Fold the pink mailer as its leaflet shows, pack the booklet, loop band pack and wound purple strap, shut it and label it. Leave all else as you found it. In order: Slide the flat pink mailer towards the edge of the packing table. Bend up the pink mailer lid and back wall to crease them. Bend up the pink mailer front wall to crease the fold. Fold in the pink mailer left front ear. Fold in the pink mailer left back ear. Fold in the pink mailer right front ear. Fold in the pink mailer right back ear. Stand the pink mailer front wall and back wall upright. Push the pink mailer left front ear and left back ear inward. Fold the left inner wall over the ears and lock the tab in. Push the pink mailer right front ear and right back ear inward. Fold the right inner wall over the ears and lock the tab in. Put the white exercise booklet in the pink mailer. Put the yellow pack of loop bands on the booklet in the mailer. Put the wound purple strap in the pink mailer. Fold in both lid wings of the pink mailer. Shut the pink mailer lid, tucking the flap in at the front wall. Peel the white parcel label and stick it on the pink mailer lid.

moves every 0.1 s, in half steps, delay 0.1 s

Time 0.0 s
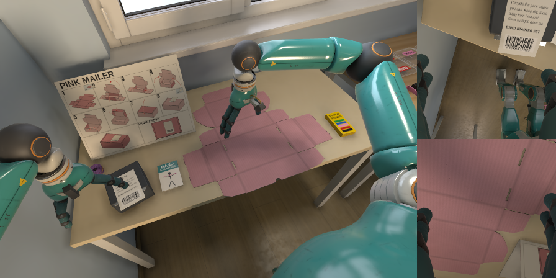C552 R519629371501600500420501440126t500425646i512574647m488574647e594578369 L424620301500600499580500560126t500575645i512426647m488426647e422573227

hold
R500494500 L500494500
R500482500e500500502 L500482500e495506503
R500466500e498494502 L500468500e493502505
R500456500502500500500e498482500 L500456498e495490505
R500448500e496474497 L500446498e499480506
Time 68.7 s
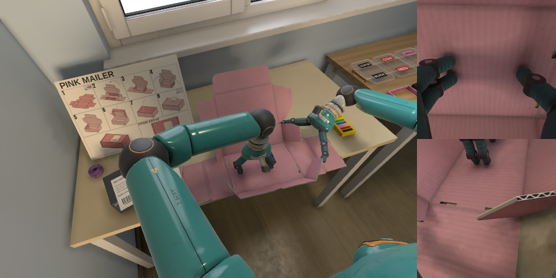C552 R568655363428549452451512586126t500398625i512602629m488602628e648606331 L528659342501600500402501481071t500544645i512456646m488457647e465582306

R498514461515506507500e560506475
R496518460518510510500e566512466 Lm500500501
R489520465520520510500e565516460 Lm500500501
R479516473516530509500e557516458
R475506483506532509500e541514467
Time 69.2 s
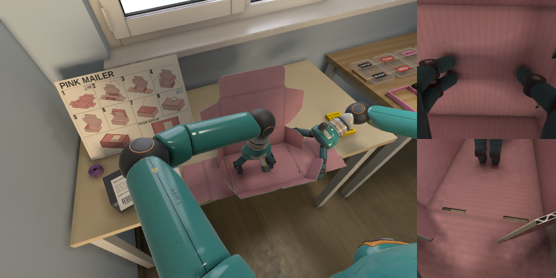C552 R565659354419550470462494592126t500398625i512603628m488602628e664608323 L529659342500600500402500481071t500545645i512457646m488457646e465582306

R473496491496530511500i500499501e525512476
R480488498489520514500
R489484502485510515500t500504504m500495503 Li500496501
R495484505486502518500t500500501m500487509
R497488505488498518500m500487508
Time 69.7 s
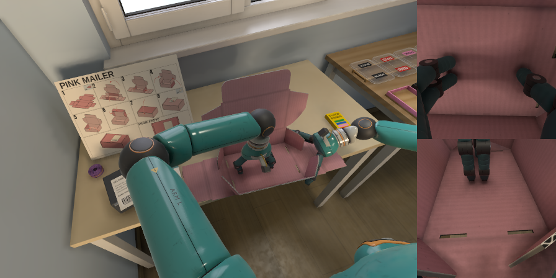C552 R561657352409539484481497598126t500398626i512603628m488599631e670612317 L529659342500600500402500481071t500545645i512457646m488457647e466582306

R499496506493498517500m500488508 Li500496502
R501500504495498515500t500503501i500498502m500502498 Lt500494501
R502502502496498511500t500509506i500494505m500499500
R502502502498498508500t500514509i500490507m500495503
R501502504499498504500t500514509i500489508m500490506
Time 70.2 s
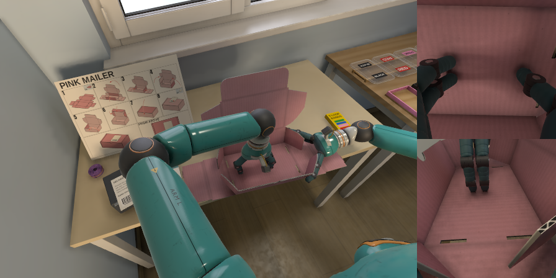C552 R561655353405525480480500598126t500401628i512601630m488593635e667619314 L529659342500600500402500481071t500545646i512457647m488457647e466582306

Rt500513508i500488507m500488506
Rt500511507i500490506m500487506
Lt500494500
Rt500511507i500493503m500487506
Rt500511506i500494502m500487506
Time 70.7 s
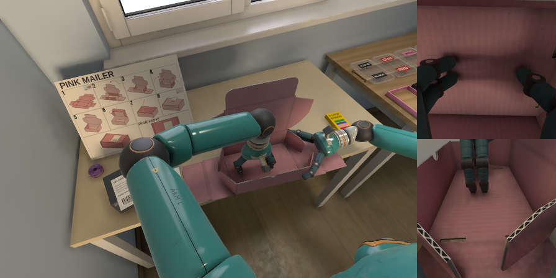C552 R561655353405524480479500598126t500411635i512588638m488584639e667620313 L529659342500600500402500481071t500545646i512457647m488457647e466582306

R496504499t500510506m500486506 Li500496501
Rt500510506m500486506
Ri500499500 L501522494t500493500i500502501m500504500
Rm500485507 L501498496t500487500i500511500m500512500
L502466498498498500500t500488500i500512500
Ri500499501m500484507 L505432507500494500500t500488500i500512500m500512500
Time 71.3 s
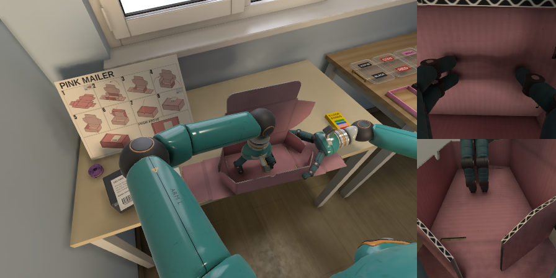C552 R561655353405524479479500598126t500412636i512584639m488582640e667620313 L529658342500600499402500481063t500540646i512459647m488461647e466582306

R500504498 L507418514500490502500t500489500i500512500m500512500
R502504498t500510505i500498501m500482507 L509426518500486502500t500492498i500506499m500506499e512456511
R504502499500498500500 L509442518498486500500t500478492i500517495m500517495
R506502499500496500500 L506462513498490500500t500497499i500503499m500502499
R510502500500496500500m500481507 L503480507t500488497i500510498m500510498
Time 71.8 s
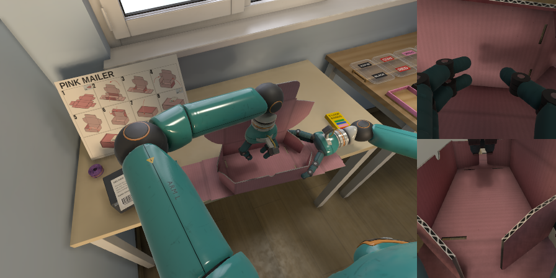C552 R561655353405524479478500598126t500413637i512584639m488583641e667620313 L530640346500600499404499472027t500521644i512476646m488477645e467573308

R512502502500496500500 L502492502500498500500t500509504i500496502m500495502
R512502500500494500500m500480508 Lm500496502
R512502500500494500500 Li500495502
R512504500500494500500
R510504502
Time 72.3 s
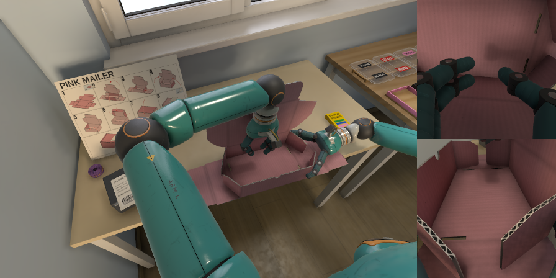C552 R564654353406524475474500597126t500413637i512584639m488582641e667619314 L531637347500600499405499469028t500523645i512478646m488478646e468571308

R508502500500496500500m500479507
R508502500
hold
hold
hold
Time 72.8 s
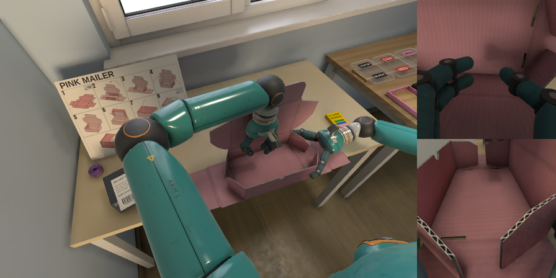C552 R566654353407524472471500596126t500412636i512584639m488581642e667619314 L531638347500600499405499470030t500524646i512477647m488477647e468571308

hold
Rt500510505i500500501m500478507
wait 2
R502506500t500508505i500491504m500481507 L495490507525500509500
L488474518548500516500
R502508500 L483458525546500513500
L479450533533498511500
L477452542519500506500
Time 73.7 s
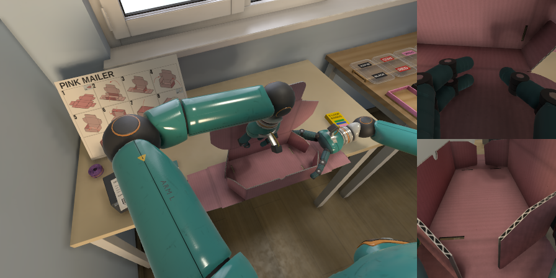C552 R566655353407523472471499596126t500410635i512581641m488580642e667619314 L528631351491596527405500469030t500524646i512477647m488477647e465567306

R500510498m500484506 L476456550
L474470550502500500500
Ri500490504m500484506 L477484542e504486501
Rt500511506i500487506 L484496519496494497500e498492498
L489502494489490492500t500504500i500496500m500496500
